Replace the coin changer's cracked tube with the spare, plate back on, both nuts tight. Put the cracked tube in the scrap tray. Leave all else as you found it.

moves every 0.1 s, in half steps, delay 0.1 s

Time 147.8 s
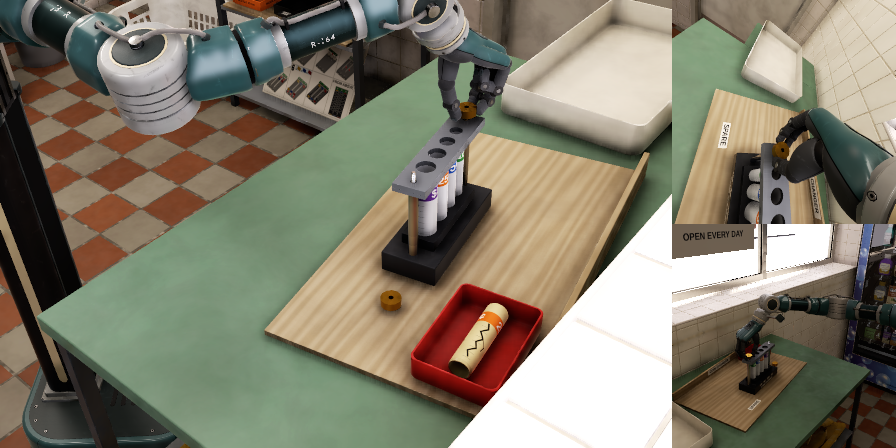C538 R537641498500600500582500557020t515529624i524563625m506564625r490543556l478542551e442604457

R496500502498578499500
R496500502498592499500
R496500502498606499500
R496500502498614499500
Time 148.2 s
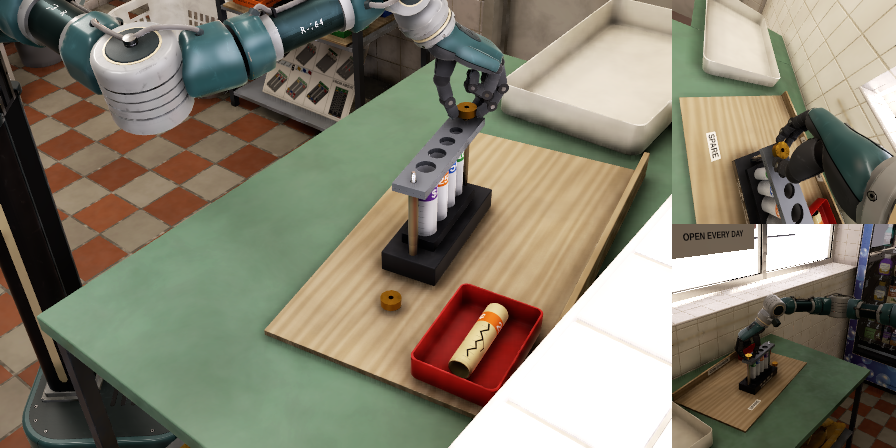C538 R537641498500600500599500514020t514529624i524564625m507564625r490543556l478542551e440603456

R496500502497620501500
R496500502497622501500
R496498502497624501500
R496498502497624501500t502513497i499492498m499493498e561496607
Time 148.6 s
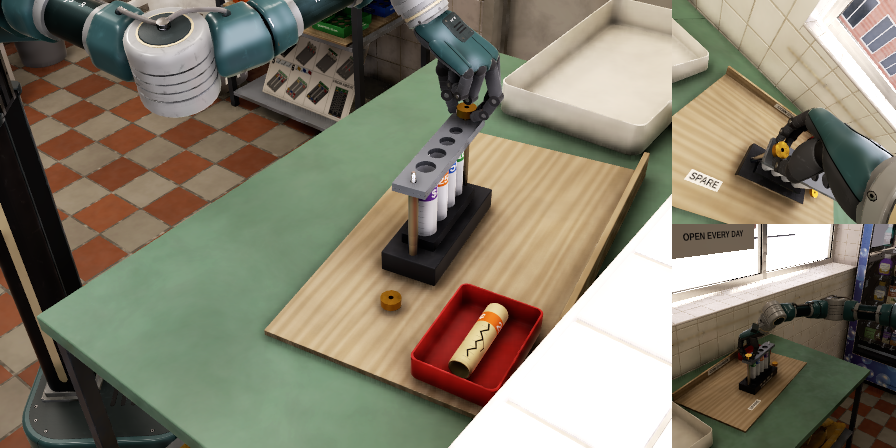C538 R537641498500600501572500431020t515529624i524564625m507564625r490543556l478542551e452603470

R496498502497610501500t501506499i499496499m500497499
R495498504497588501500t499500500i500501500m501500500
R493498503497542501500t500499500m500501500
R496496502498486499500t500499500i500501500m500501500
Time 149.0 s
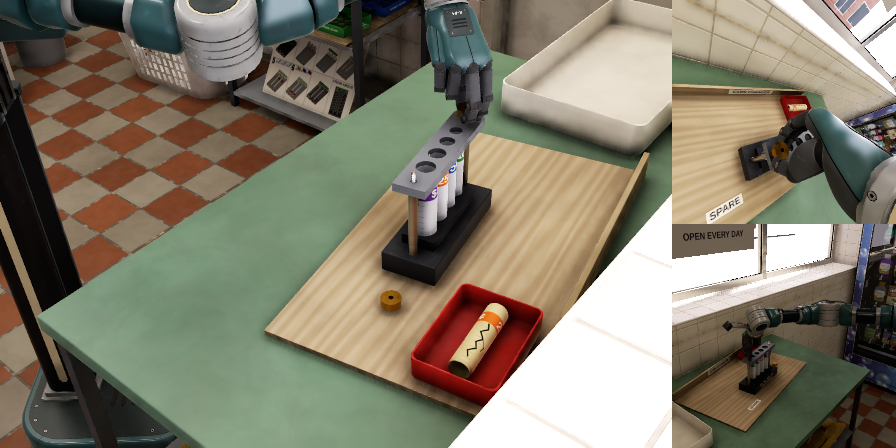C538 R538641498500600501517501401022t515528624i524564625m507565625r490543556l478542551e459602485

R497496501500436500500t500498500i500501500m500502500e472502436
R497496501502402501500t500497500i500503500m500503500
R497496501502386501500t500497500
R497498501502380501500i500503500m500502500r500499502l500499501e440502406
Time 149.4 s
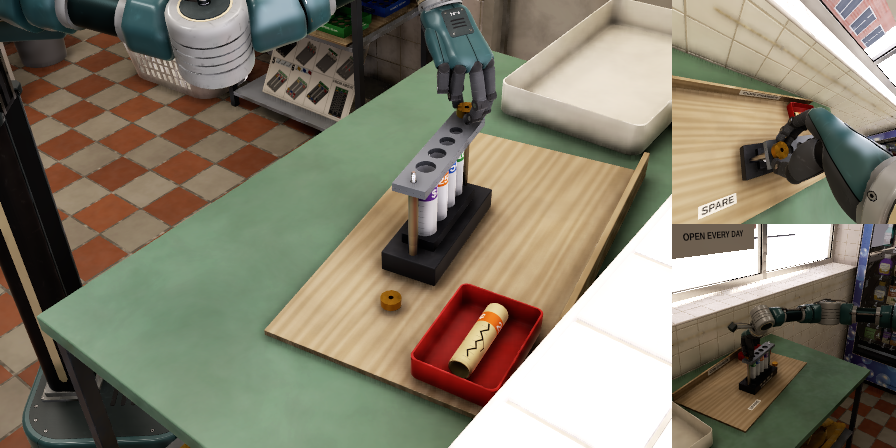C538 R537641498499600500556500417028t514525624i524568625m507568625r490543556l478542551e452602471

R498498503503378499500m500502500r500498504l501498503
R498498503503378499500r500497505l501498505
R498498503503384499500i500501500r500499506e461498453
R499496502503392499500
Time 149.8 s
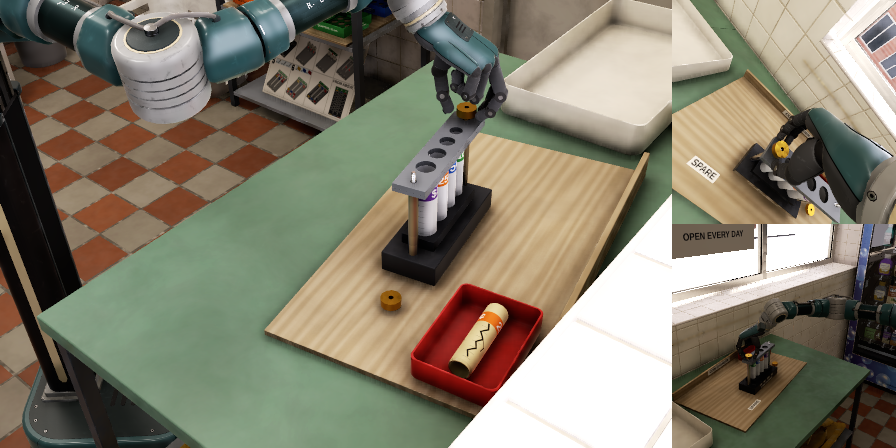C538 R537641498499600500597501476031t514524624i524570625m507570625r490541560l479540554e444603459

R502494501503400499500t501503500i500497500m500497500r500500505l500500504
R501496503503402499500t501504500i500495500m500495500
R501498503503404499500t500504500i500495500m500495500
R498498503503410499500t500503500i500496500m500496500
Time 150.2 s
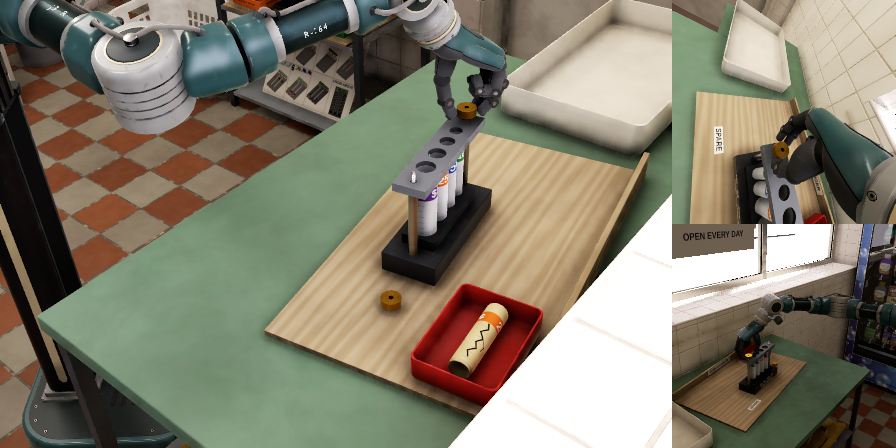C538 R537640498499600499589501545026t515526624i524567625m507568625r490540566l479539559e441603457

R496498502503422499500t500501500i499499500m500499500
R496498502501460498500t501508498i499497499m500497498r500500498l500500498e520494525
R496498502498514499500t501514496i499494498m499494497r500500497l501500497
R497498501498560499500r500500497
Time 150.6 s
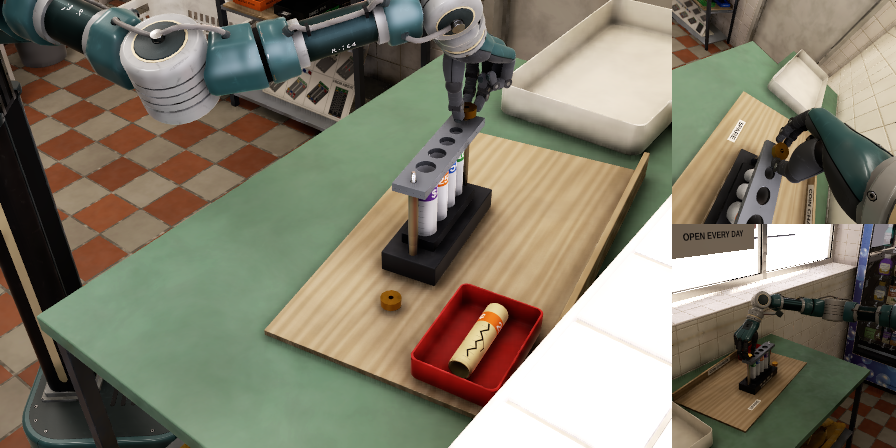C538 R537640498500600500557500582023t516527624i523564625m507565625r490540566l478539559e447604463

R497498501498584499500t500511498m500495499r500500497l501501497
R499498502498594499500t501510498r500500497
R499498502498598499500r500500497l500500498
R499498502498598499500t501511497i499494499m500493498r500500497l500500498
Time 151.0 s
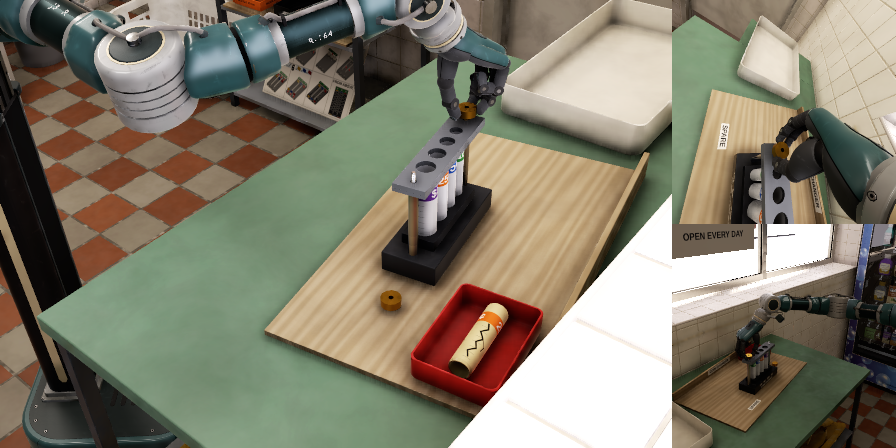C538 R537640498500600500589501545021t515529624i524564625m506565625r490540562l479540555e441603456

R499498502498604499500t502513496i499493498m499492497l500500498
R499498502498612499500t502515496i498492498r500501497l500501498
R497498501498620499500l500501498
R497498501498622499500
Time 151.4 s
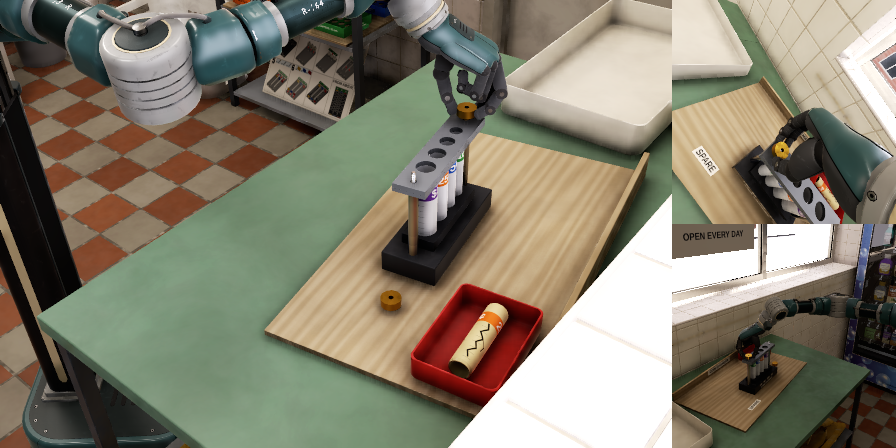C538 R537641498499600500597501476020t515529624i524564625m506565625r490540558l479540553e444601459

R497498501498622499500t501509497i499495498m500495498r499501499l500501499
R496496502498622499500e562494606
R496496502497608501500t500505499i500498499m500498499r500501500
R493496503497588501500t500501500i500500501m500501500r501499500l500499500
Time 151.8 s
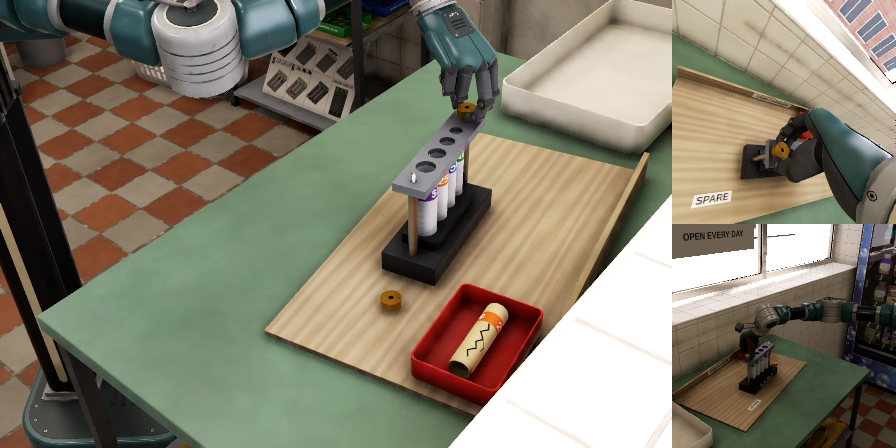C538 R538641498500600501547501412020t515529624i523564625m506564625r490542557l478542551e455601476

R493496503498540499500t500499500i500501500
R494498501500486500500i500501500m500501500
R496500499500434500500t500498500i499501500m500502500e475498436
R498500499500400500500t500497500i499503500m500503500
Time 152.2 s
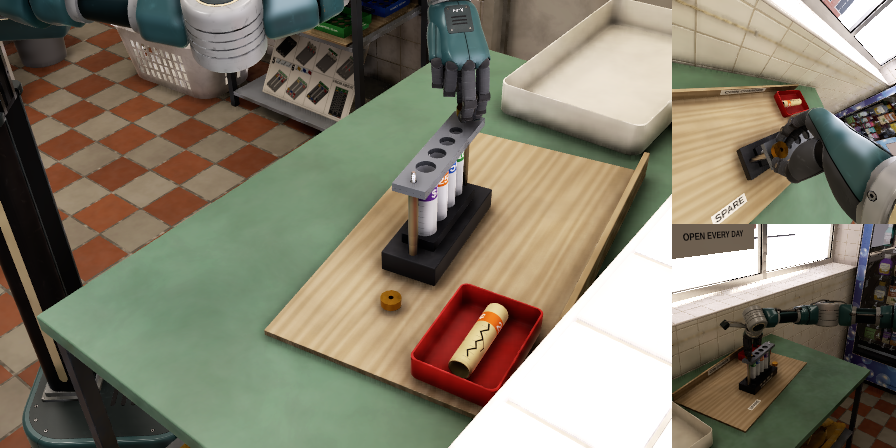C538 R537641498500600500522500402024t515527624i524566625m506566625r491541557l478541551e457601481

R497500501502384501500t500495500i500504500m500504500r499500503l501499503
R498498503502378501500t500497500r500499504
R498500503502378501500r500500507l501499506
R498500503503376499500r500500505e446506433
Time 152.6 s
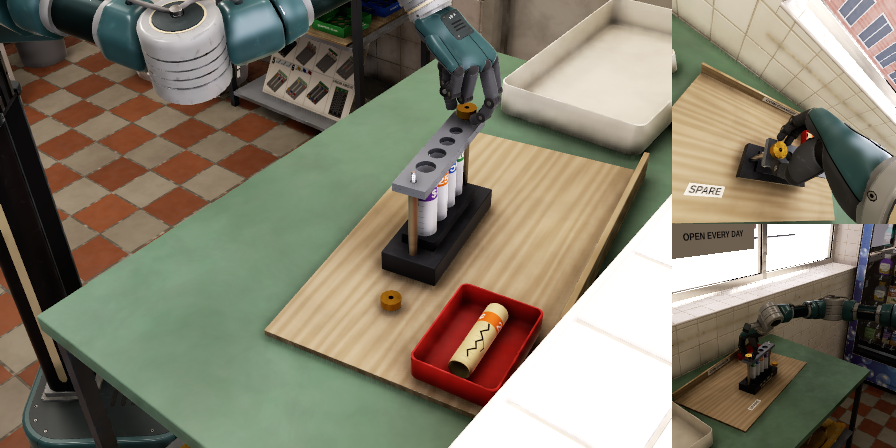C538 R537641498499600500578501438032t515523624i523570626m506570625r490540560l479540553e449601466

R498498503503382499500e458496451
R498496503503392499500r499500502l500500502
R499496504503400499500t500503500i500496500m501497500l500500502
R501498503503402499500t500504500i500494500m501495500
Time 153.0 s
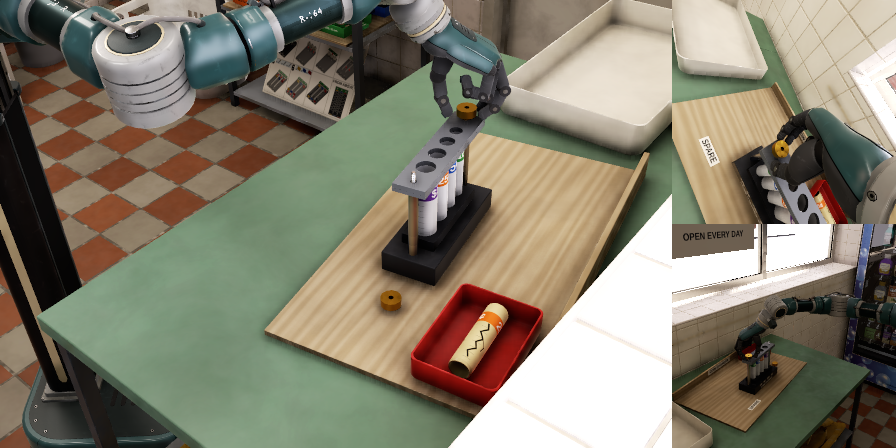C538 R537641498499600499599501513033t515523624i524570626m506571625r490540565l479539558e441601456

R499498502504402498500t500504500i500494500m500495500
R498498503503410499500t500503500m500495500
R495498504503422499500t500503501i500499500m500497500e540498545
R497498505501444498500t500499500i500498499m500499499
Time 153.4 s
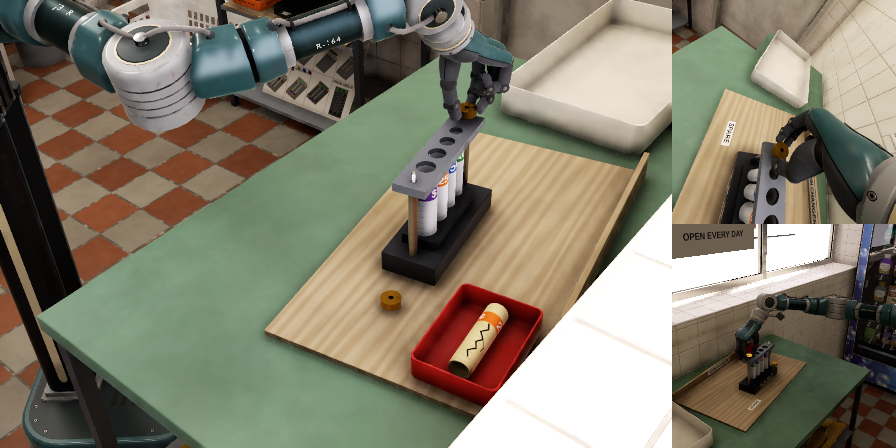C538 R537640498499600500566500575023t515527624i524565626m506565626r490540566l479539560e446603462

R496498502t500507498i499495498m500497498r500500499l500500499
Rt500512496i499493498m500495498r500500497l500500497
Rt500508498i500497499m500498499l501500497
Rt500508498i500496499m500497499r500500497
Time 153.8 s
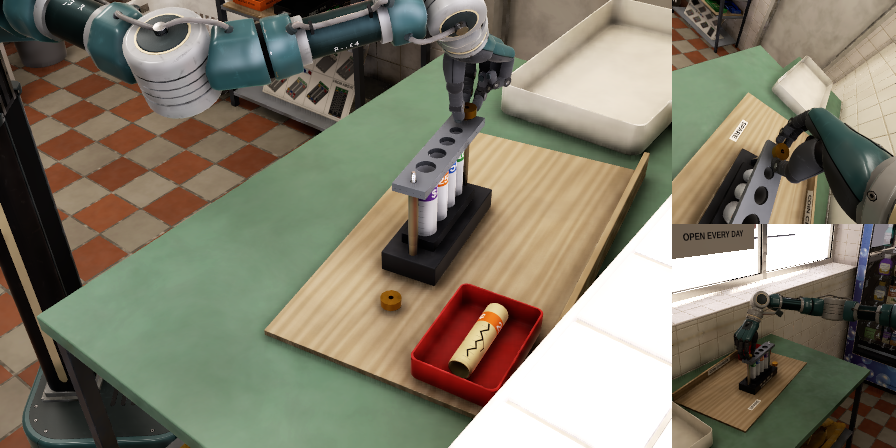C538 R537641498500600500552500586021t516528624i524563625m506565625r490540564l479539557e447603464

Rt499510498i499495499m500495499r500500497l501501498
Rl500500498
R499498502500516500500t499511497r500500497l500500498
R499498502498540499500i499494499m499495498l500500498
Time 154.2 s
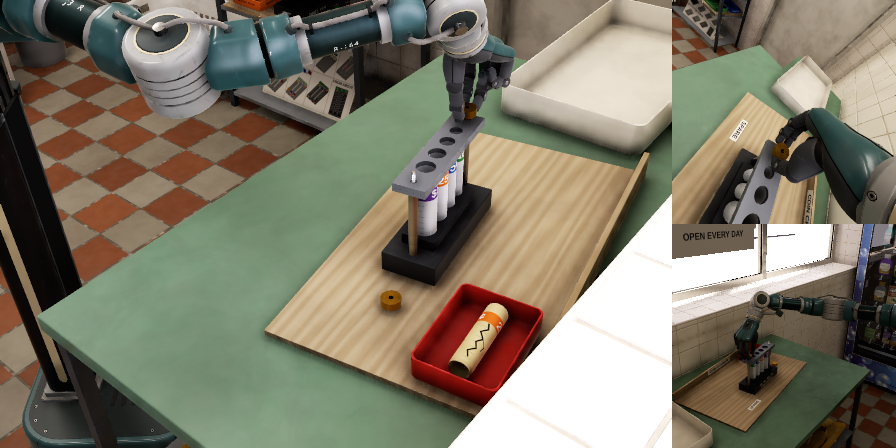C538 R537640498500600500552500585021t516528624i524563625m507564625r490540561l479540555e447603464

R499498502497566501500t500512497m499494498r500501497l500501498
R499500502497582501500t500514496i499493498l500501498
R500500500498590499500t501516495i499492497m500492497r500501498l500501498
R500500500499594497500t501515496i499493498r500501499
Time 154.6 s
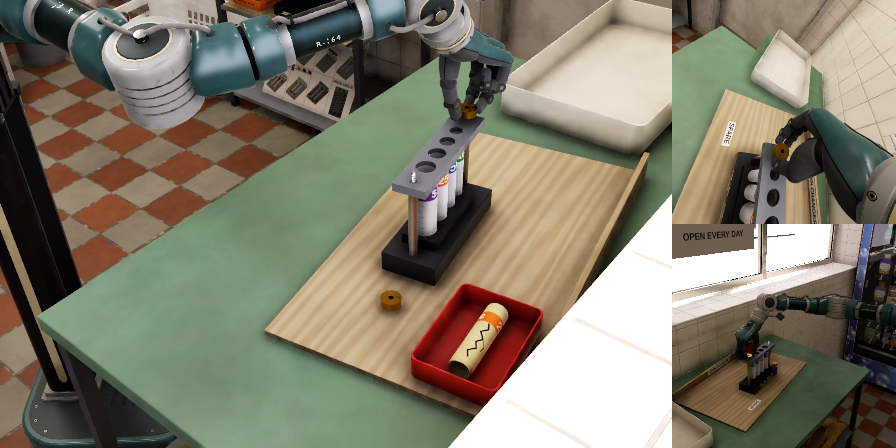C538 R537640498499600500580501559020t515528624i524562625m506564625r490541558l478541552e442603458

R500498500498598499500m500493497l500501499
R500498500500604500500r500501499
R500498500498612499500
R500498500498618499500
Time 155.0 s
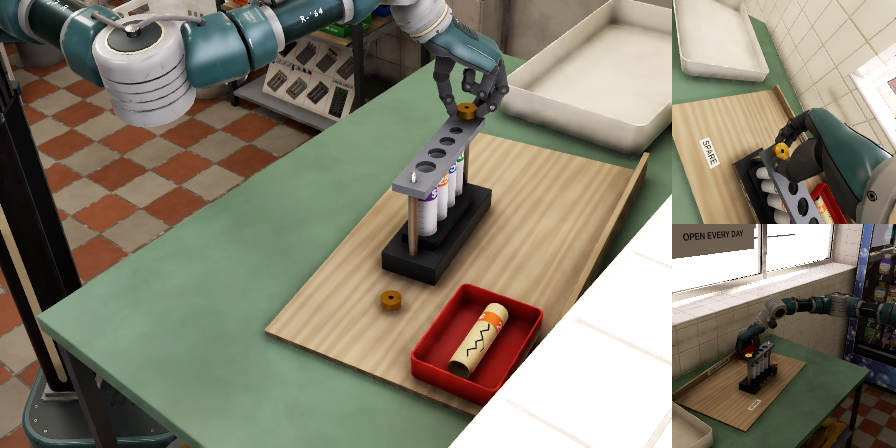C538 R538641499499600500600501497020t515528624i524562625m506564625r490542557l478542551e442601457

R500498500498622499500t500511497i499495498m500495498r500501499e557490573
R498498499498622499500t499509498i499496499m500496499
R498496499497622501500t500511497
R497498501497610501500t500506498i499498499m500498499
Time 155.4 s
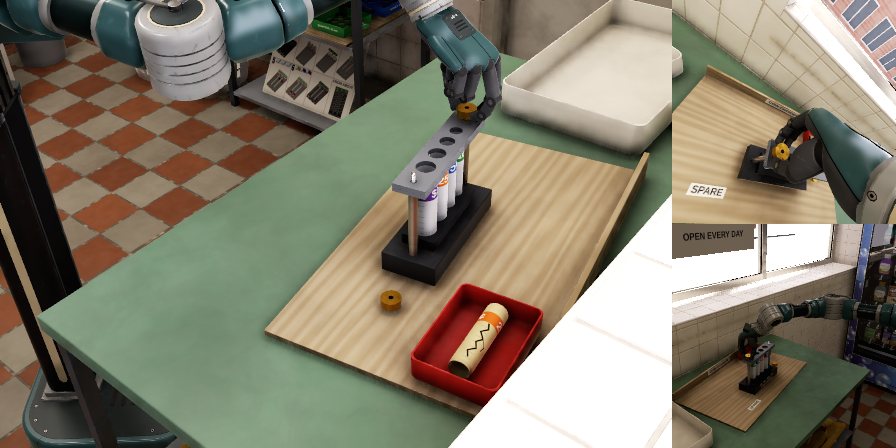C538 R538641498500600501566500425021t515527624i524561625m507564625r490543556l478542551e452600470

R496498499497590501500t501501500i500500499m500500499
R494498501t501499500i500501500m500501500
R493496503500490500500t501499500i500502500m500501500
R493498503500438500500t501498500i500502500m500502500e476498439
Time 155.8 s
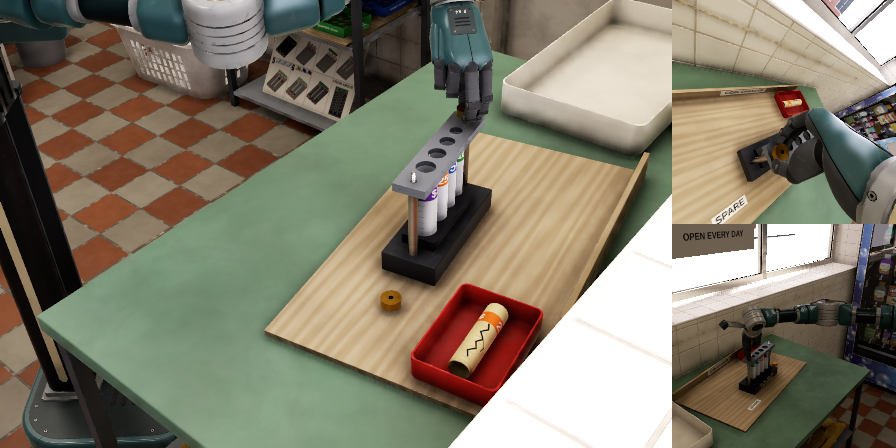C538 R538641498500600500512500401024t514525624i524563625m507566625r490543556l478542551e459600485

R492500502500404500500t501498500i500502500m500502500
R493500503502386501500t500496500i500506500m500504500r500499502l500499503
R495500504502378501500t500498500r500498506
R499498504502376501500i500504500r500499505l501498506e441504418
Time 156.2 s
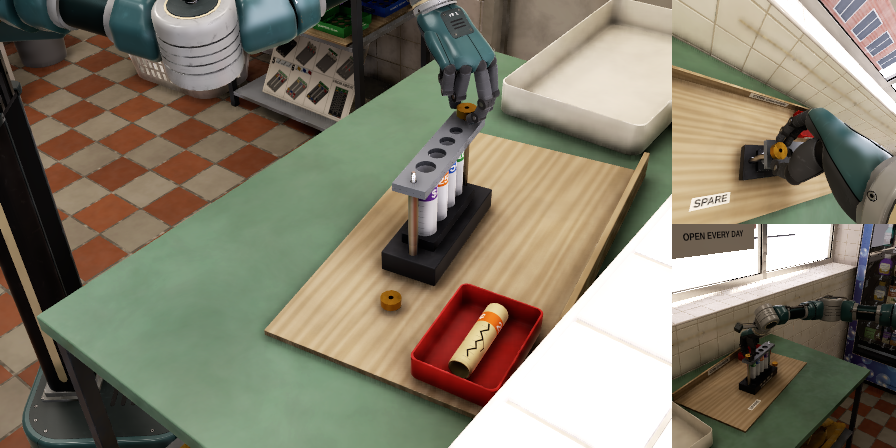C538 R537641498499600500570500429031t515522624i524568625m507569625r490542557l478541552e449600466

R499500504503378499500t500501500m500501500r500499503l501499503
R498500503503382499500r500500502l500500503e455502449
R498498503503392499500r500500502l500500502
R499494502503398499500t500503500i500498500m500497500r500500505l501499503e489500488
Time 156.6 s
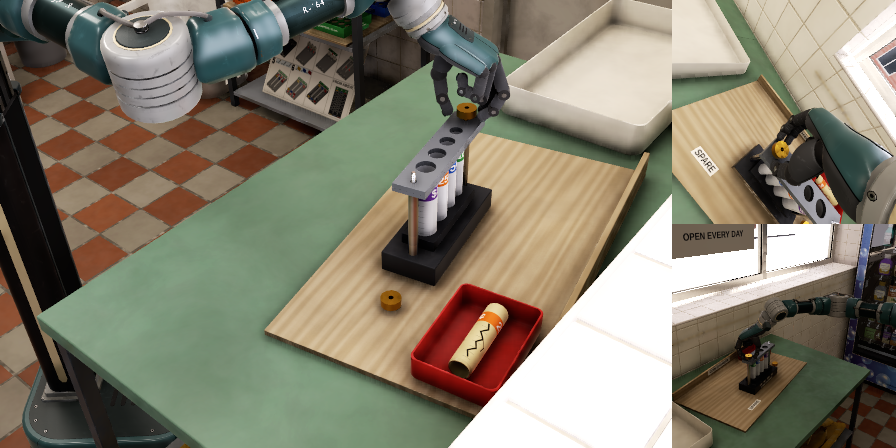C538 R537641498499600499600501493033t515523624i524570625m507570625r490541562l478540557e442601457

R499496504503404499500t500505500i500496500m500495500
R499498502503406499500
R498498503503410499500t500504500i500496500m500496500
R498498503503420499500t500499500i500501500m500499500
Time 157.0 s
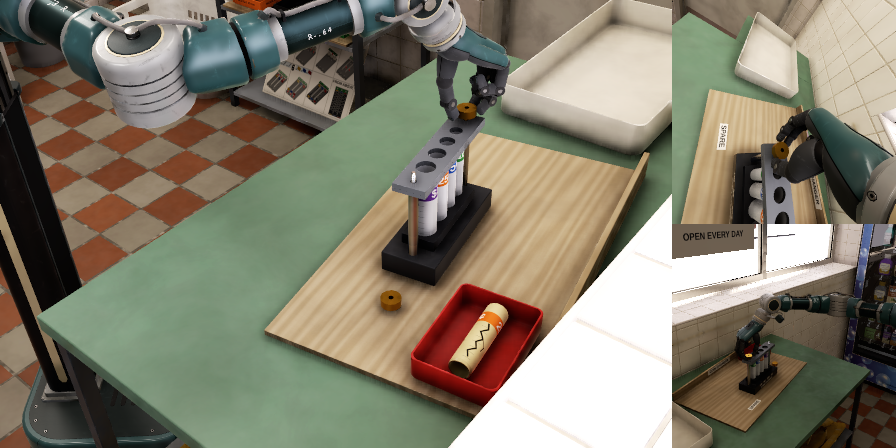C538 R537641498499600499578501563024t515527624i524567625m507567625r490541566l479539560e443602459

R497498505501452498500t500505499i499498500m499497499r500500499l500500499
R498498503501504498500t501512497i499495499m499495498r500500497l500500498
R497498501498550499500t501514496m500494497l501500497
R497498501498578499500t501512497m500496498r500500497e470486461
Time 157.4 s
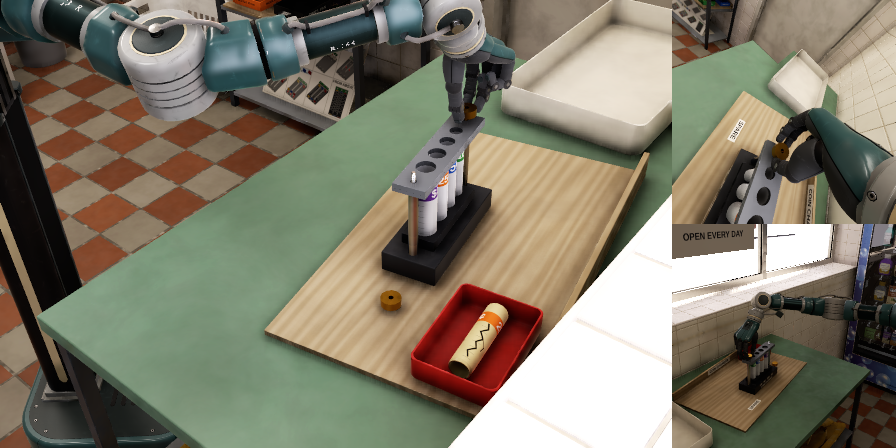C538 R537641498500600500560500580022t515527624i523564625m506564625r490541565l479539559e446603462

R498498503498590499500m500495498r500500497l501500497
R498498503498594499500
R498498503498594499500t501512497i499495498m500494498r500500497l500500498e497498498
R499498502500596500500t501514496i499494498m500493497l500500498
